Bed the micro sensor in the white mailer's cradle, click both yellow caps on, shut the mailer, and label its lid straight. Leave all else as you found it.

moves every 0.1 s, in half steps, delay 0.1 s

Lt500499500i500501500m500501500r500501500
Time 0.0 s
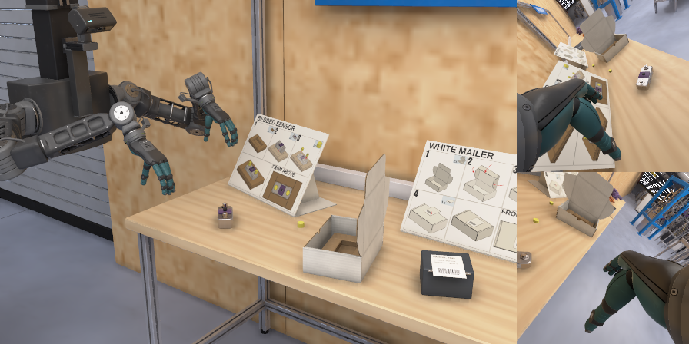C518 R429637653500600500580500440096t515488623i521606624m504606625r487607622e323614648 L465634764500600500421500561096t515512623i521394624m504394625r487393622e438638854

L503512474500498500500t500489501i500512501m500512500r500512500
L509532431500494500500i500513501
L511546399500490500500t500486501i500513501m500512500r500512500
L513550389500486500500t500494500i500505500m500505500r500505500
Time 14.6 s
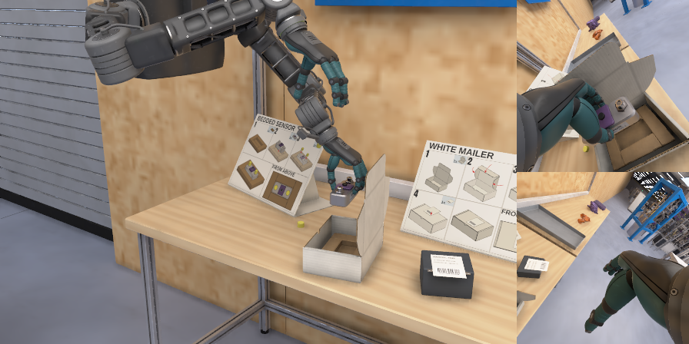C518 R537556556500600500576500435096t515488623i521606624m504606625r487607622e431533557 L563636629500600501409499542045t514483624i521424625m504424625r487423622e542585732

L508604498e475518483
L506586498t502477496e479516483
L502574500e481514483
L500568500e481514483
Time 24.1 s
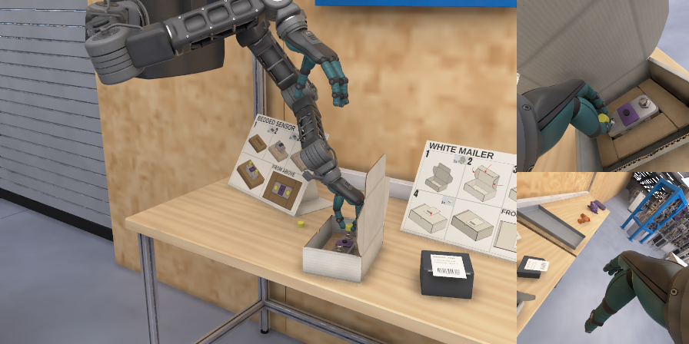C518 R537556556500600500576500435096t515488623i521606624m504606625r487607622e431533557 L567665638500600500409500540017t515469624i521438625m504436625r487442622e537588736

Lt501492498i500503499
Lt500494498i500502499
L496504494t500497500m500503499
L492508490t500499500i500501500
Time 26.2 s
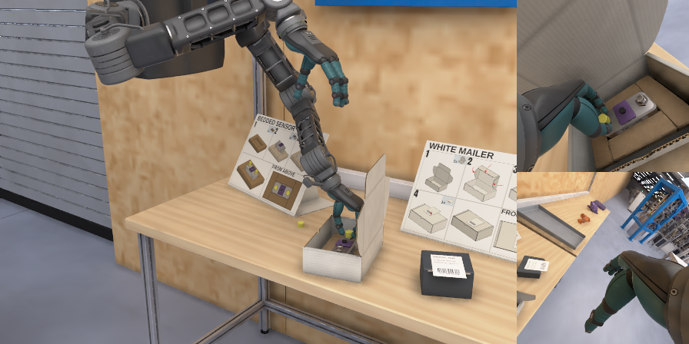C518 R537556556500600500576500435096t515488623i521606624m504606625r487607622e431533557 L567669637500600500408500540024t515472624i521434626m504433626r487439622e536590733

L514474499496502492500
L526482497493502484500m500501500
L524498497495500486500
L516508497
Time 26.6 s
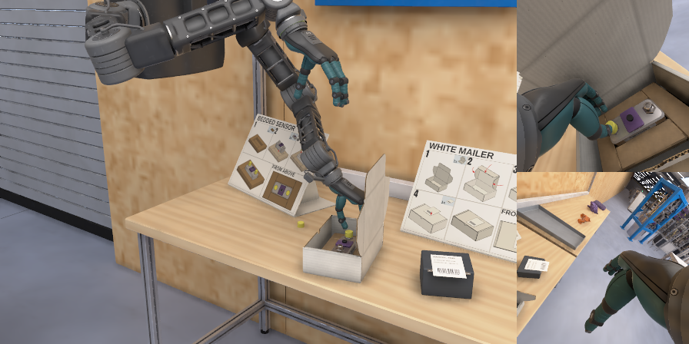C518 R537556556500600500576500435096t515488623i521606624m504606625r487607622e431533557 L570664637507600497409507541029t515475624i521431626m504431626r487432622e537589735

L508514498
L504516500
L500518500
L500522504e502500496
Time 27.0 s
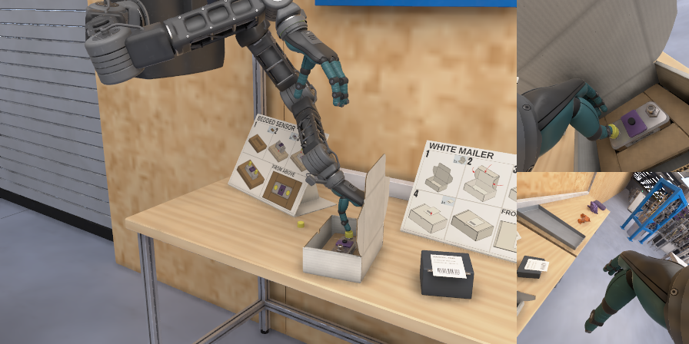C518 R537555556500600500576500435096t515488623i521606624m504606625r487607622e431533557 L572666636508600496409509541030t514477624i521431626m504432626r487431622e536589734

Lt501497501
hold
Lt502496501
Lt503495500
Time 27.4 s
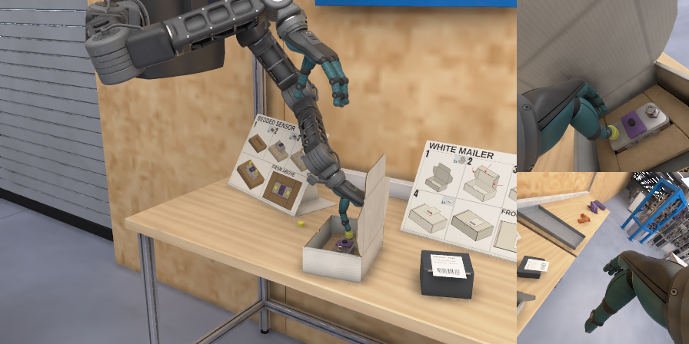C518 R537556556500600500576500435096t515488623i521606624m504606625r487607622e431533557 L572666635507600496409507541031t513477625i521431626m504432626r487431622e537588734

L496520508
L494500508
L487474513t504501500i500495500m500494500r500494500
L465442528t502506500i500494500m500493500r500493500
L444424551t499508500
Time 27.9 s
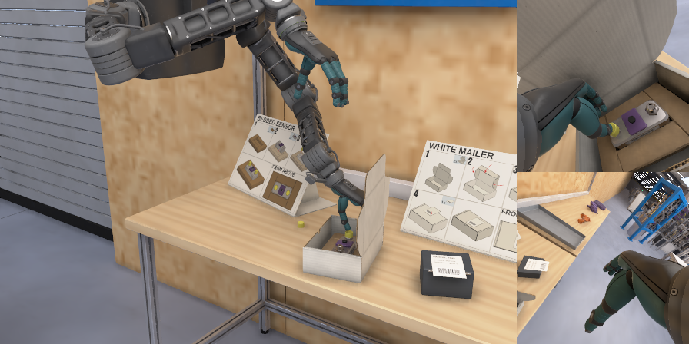C518 R537556556500600500576500435096t515488623i521606624m504606625r487607622e431533557 L571664637507600497409508541028t516474625i521430626m504431626r487430622e537588736

L432434575500500500500e504474588
L430452591500500502500i500499500e502468592
L431478599502500504500e494466590
L429502602e488466585
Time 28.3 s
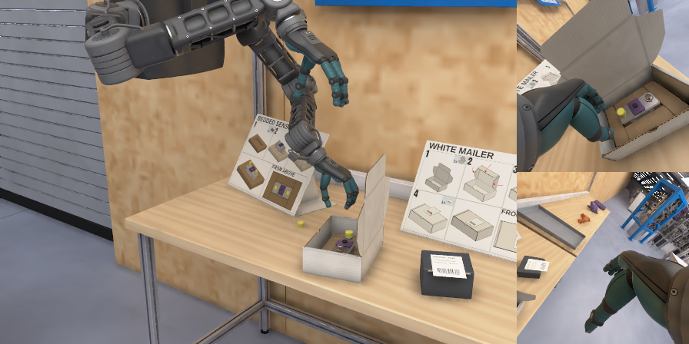C518 R537555556500600500576500435096t515488623i521606624m504606625r487607622e431533557 L559651650508600496409509540041t515481625i521425626m504425626r487425622e538584752

L429528598502500506500
L432550593502500506500
L440568587504500506500
L444580581504500506500
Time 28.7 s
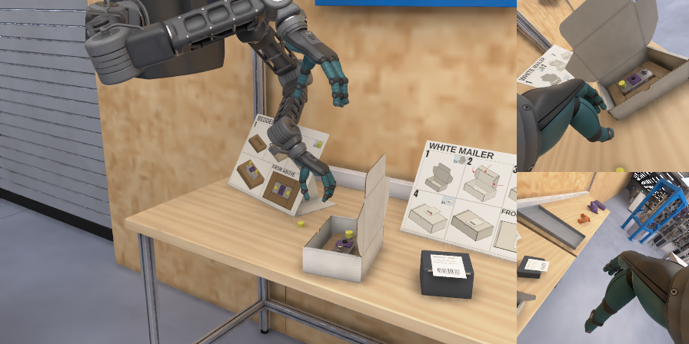C518 R537556556500600500576500435096t515488623i521606624m504606625r487607622e431533557 L545655671505600498409505540042t515481625i521425626m504425626r487425622e535578768

L448588575502500506500
L451584568502500506500e477502517
L470554544
L491520516
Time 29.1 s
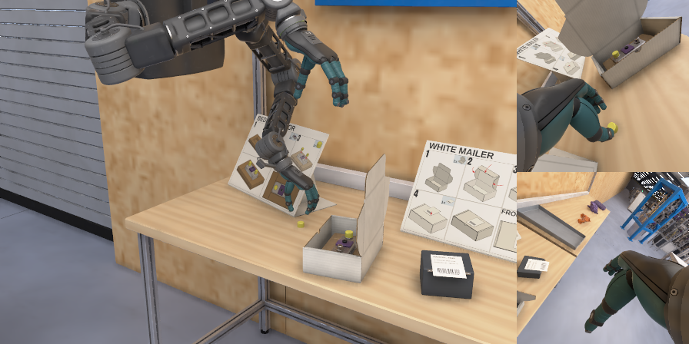C518 R537556556500600500576500435096t515488623i521606624m504606625r487607622e431533557 L534673686501600500409501541042t515481625i521425626m504425626r487425622e529578774

L500502500
hold
hold
L510514494
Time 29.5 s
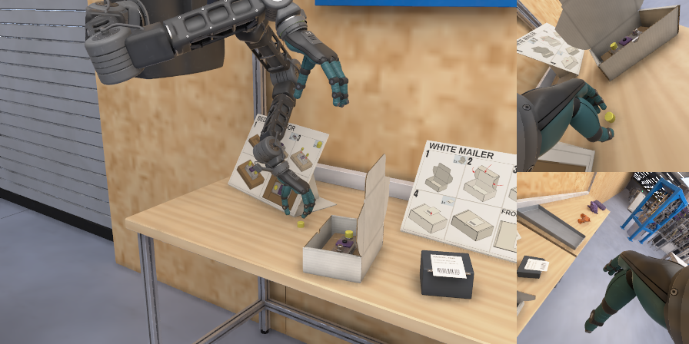C518 R537556556500600500576500435096t515488623i521606624m504606625r487607622e431533557 L532675689500600500409500541042t515481625i521425626m504425626r487425622e528578774

L519528489
L518538491
L510540498
L502528500
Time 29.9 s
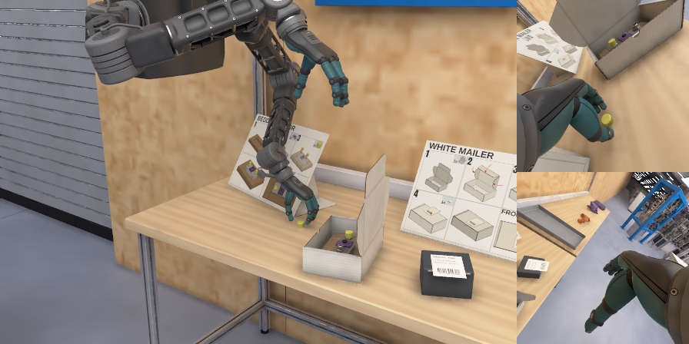C518 R537556556500600500576500435096t515488623i521606624m504606625r487607622e431533557 L535681687500600500409500541042t515481625i521425626m504425626r487425622e528580772

hold
hold
Lt500493500i500507500m500506500r500506500
Lt500497500i500502500m500501500r500507500
Lt500493499i500505499m500502499
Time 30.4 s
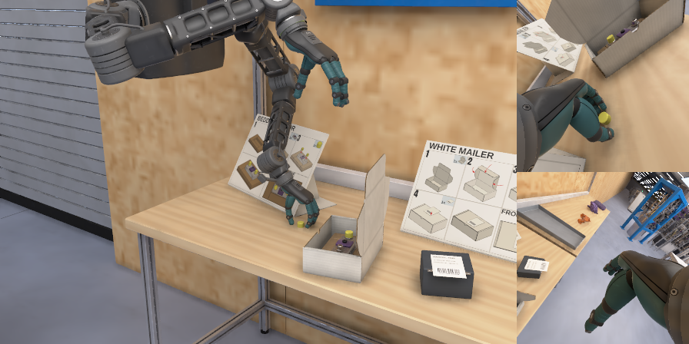C518 R537556556500600500576500435096t515488623i521606624m504606625r487607622e431533557 L536683687501600500409501541040t515480625i521426626m504426626r487425622e527582770

Lt500489498i500507499m500503499r500506500
Lt501488497i500508498m500505499
hold
Lt500494499i500504500m500503500r500502500
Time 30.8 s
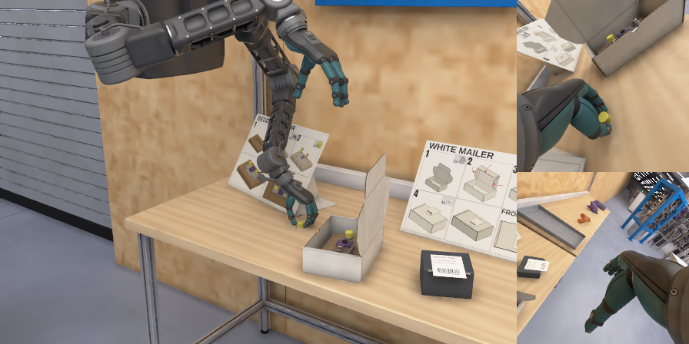C518 R537556556500600500576500435096t515488623i521606624m504606625r487607622e431533557 L535683687500600500409500541022t516469623i521434625m504430625r487434622e527582770

Lt500500501i500501500m500501500
Li500502500r500502500
Lt500498500i500503499m500502500r500503500
Lt500496499
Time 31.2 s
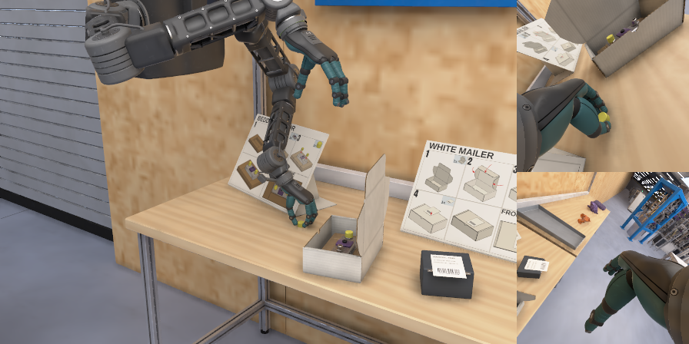C518 R537556556500600500576500435096t515488623i521606624m504606625r487607622e431533557 L535683687500600500409500541019t515468623i521435625m504433624r487436622e527582770

Li500503500m500502500
Lt500495499i500503500m500502500r500501500
L500496500t500497499
L500476500t500496499r500501500
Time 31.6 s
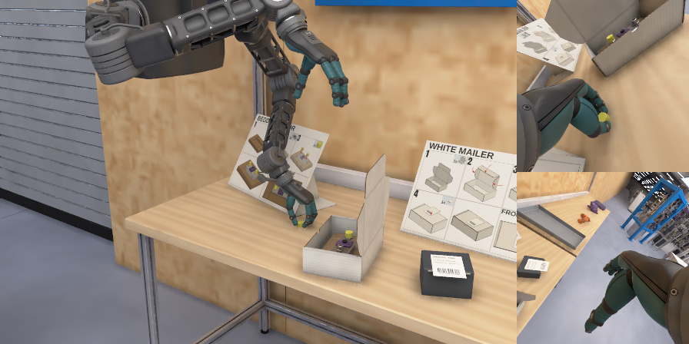C518 R537556556500600500576500435096t515488623i521606624m504606625r487607622e431533557 L535683687500600500409500541017t515467623i521436625m504434625r487438622e527582770

L500452500i500504499r500501500
L502416498e529462525
L506394492m500502499r500501500
L514394463t501495499
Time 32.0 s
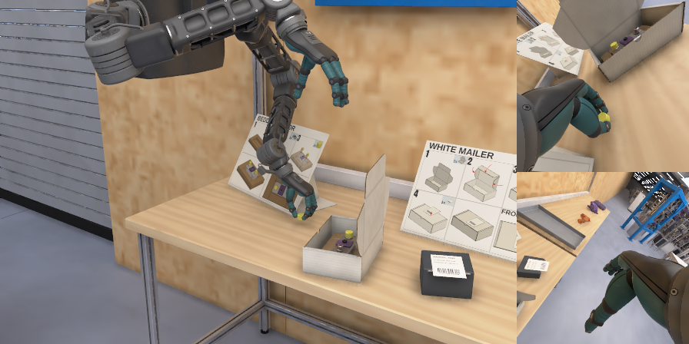C518 R537556556500600500576500435096t515488623i521606624m504606625r487607622e431533557 L535674687500600500409500541017t515467623i521436625m504435625r487440622e529577773

L523412431t501494498i499504499m500503499
L531438402t501492498i499505499
L537460390t501495499i499503499m500502500e514542427
L538476384
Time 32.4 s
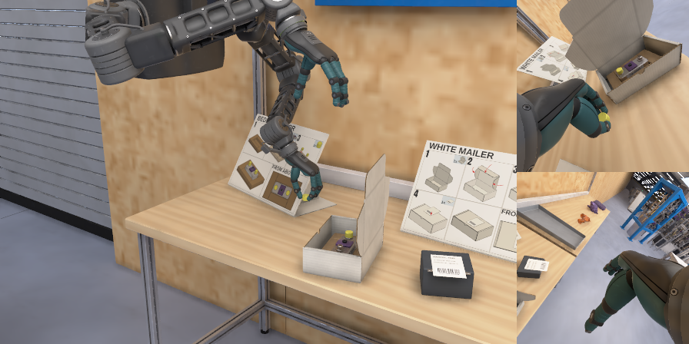C518 R537556556500600500576500435096t515488623i521606624m504606625r487607622e431533557 L540655675500600500409500541016t515467623i521436625m504435625r487440622e534576770

L540486380
L540496382
L540504382t500494498i500505499
L540512382t500492498m501502499e503526390
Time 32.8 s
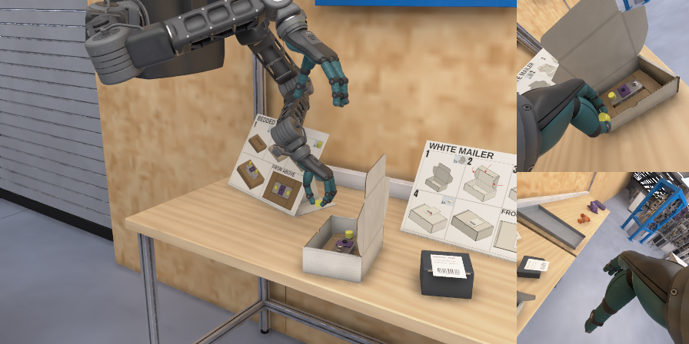C518 R537556556500600500576500435096t515488623i521606624m504606625r487607622e431533557 L547652651500600500409500541016t516467624i520436625m503435625r487440622e535586751

L538520384t500491498i500506499m501503499e501518388
L537528390e495510390
L531538404t501492498r500501500e489506398
L521548437t500494498i500505498
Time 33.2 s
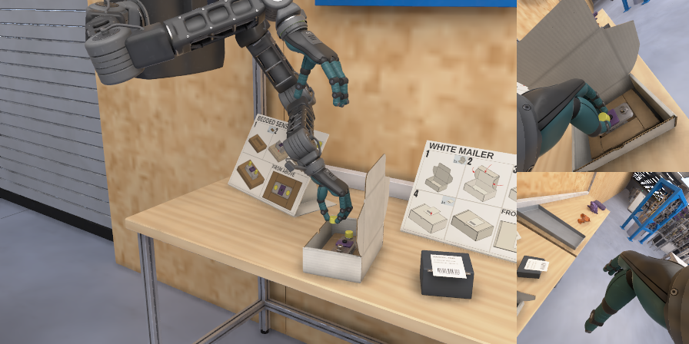C518 R537556556500600500576500435096t515488623i521606624m504606625r487607622e431533557 L555656627500600501409499541016t515466624i521437625m504435625r487440622e535590728

L511552473t500497499i500503499m500502500
L502538498t500498500
Lt500498500i500501500m500501500
hold
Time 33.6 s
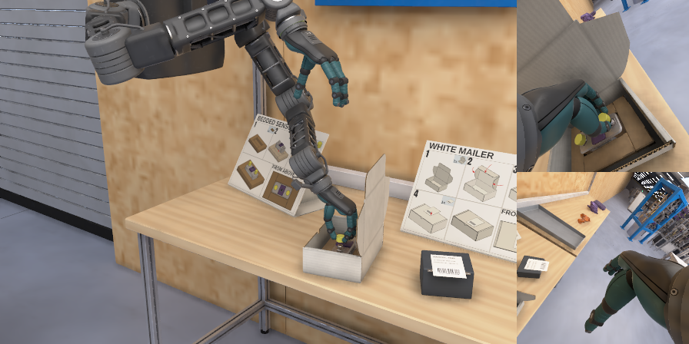C518 R537556556500600500576500435096t515488623i521606624m504606625r487607622e431533557 L558665619500600501409499541017t515468624i521437625m504435625r487441622e532591717

Lt501499499
Li500501500
hold
hold
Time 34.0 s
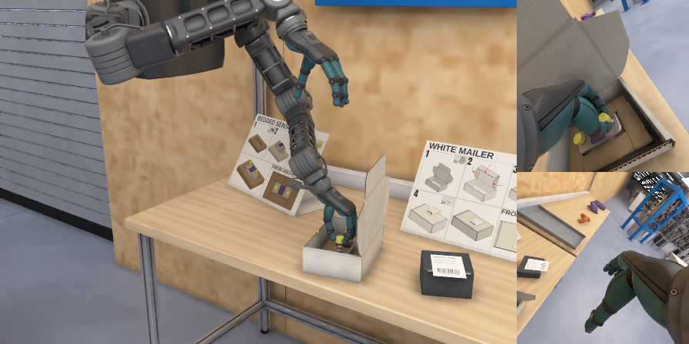C518 R537556556500600500576500435096t515488623i521606624m504606625r487607622e431533557 L558665619500600500409500541018t516469624i521437625m504435625r487441622e532591717

L496504498t500496499i500502499
L494508494t500495499
L496512496
L504512498t500494499i500503500
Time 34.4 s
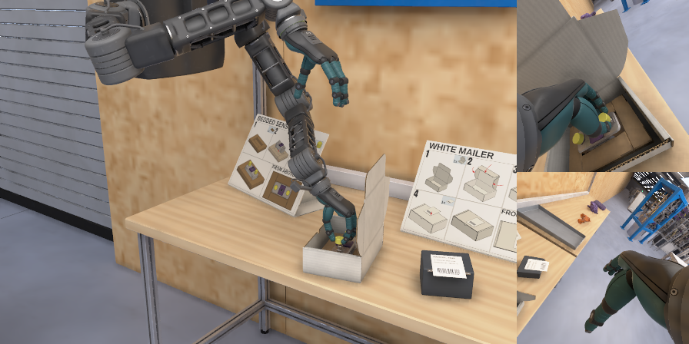C518 R537556556500600500576500435096t515488623i521606624m504606625r487607622e431533557 L557666618500600500409500541017t516468624i521437625m504435625r487441622e531592717

L508512502m500502499
L508512502i499504499
L502510502t500496499r500501500
L500510500t500498499i499502499
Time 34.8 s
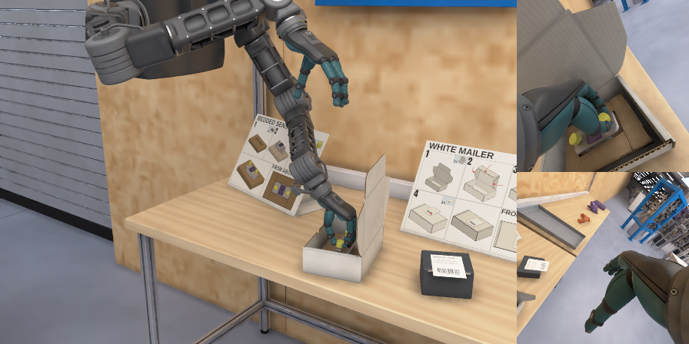C518 R537556556500600500576500435096t515488623i521606624m504606625r487607622e431533557 L558668618500600500409500541016t516467624i521437626m504435625r487441622e531592716

hold
L500504500m500501500
Lt500496499i500502500
Lt500494499m500501500
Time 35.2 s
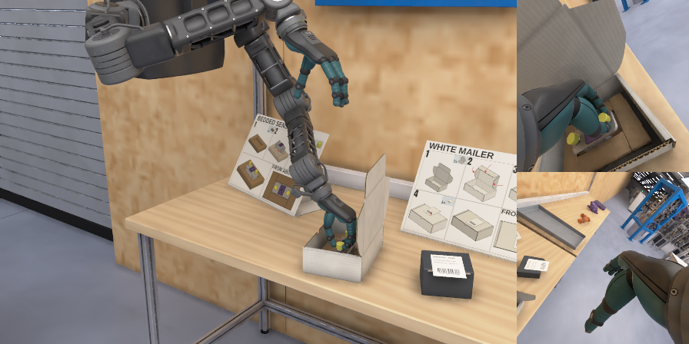C518 R537556556500600500576500435096t515488623i521606624m504606625r487607622e431533557 L558670618500600500409500541017t516468624i521437625m504436625r487442622e530592716

Li500503500
Li500503499
Lt500497499i500502499
Lt500499500i500501500m500501500
